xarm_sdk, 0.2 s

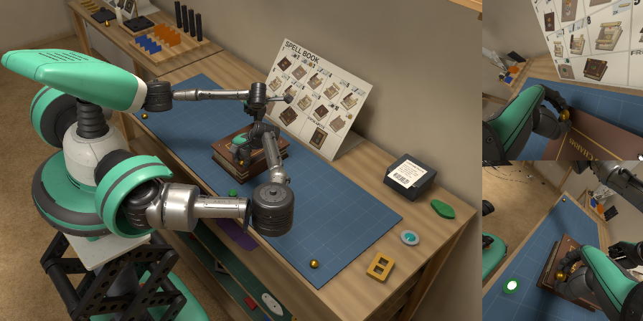R 455 -75 89, 2 -1 -100, 8 100 -1, 19, tips 15 31 124, 23 64 125, 6 65 125, -10 41 63, -21 40 57. L 632 49 90, -2 2 -100, -63 -78 0, 20, tips 16 -30 124, 24 -64 125, 6 -65 125, -10 -40 63, -21 -40 57. Base. Camera -193 -859 1081, 46 56 -70, 77 -63 0
right.set_servo_cartesian([454.5, -74.8, 89.5, -179.6, 1.3, 175.4])
right.set_gripper_position(168)
right.move_thumb(15.0, 30.6, 124.0)
right.move_index(23.2, 63.8, 125.0)
right.move_middle(6.3, 65.3, 124.8)
right.move_ring(-10.0, 40.8, 62.9)
right.move_little(-21.4, 39.6, 56.7)
left.set_servo_cartesian([632.0, 49.2, 89.8, -179.8, 1.8, -38.9])
left.set_gripper_position(175)
left.move_thumb(15.5, -29.7, 124.1)
left.move_index(23.6, -64.0, 125.1)
left.move_middle(6.5, -64.8, 124.6)
left.move_ring(-9.6, -40.4, 63.1)
left.move_little(-21.3, -40.0, 56.8)
base.move(0.0, 0.0, 0.0)

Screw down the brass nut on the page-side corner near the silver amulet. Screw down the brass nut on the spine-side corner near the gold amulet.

right.set_servo_cartesian([454.9, -74.1, 90.2, -178.9, 1.5, 158.4])
right.set_gripper_position(35)
right.move_thumb(15.6, 39.5, 121.3)
right.move_index(22.7, 60.5, 123.7)
right.move_middle(6.3, 59.3, 122.8)
right.move_ring(-10.0, 40.8, 59.9)
right.move_little(-20.4, 40.6, 54.7)
left.set_servo_cartesian([632.3, 50.6, 89.4, -179.8, 1.8, -55.9])
left.set_gripper_position(36)
left.move_thumb(15.5, -40.7, 122.1)
left.move_index(22.6, -59.0, 124.1)
left.move_middle(6.5, -60.8, 123.6)
left.move_ring(-9.6, -40.4, 60.1)
left.move_little(-20.3, -41.0, 54.8)
base.move(-0.1, 0.0, 0.0)
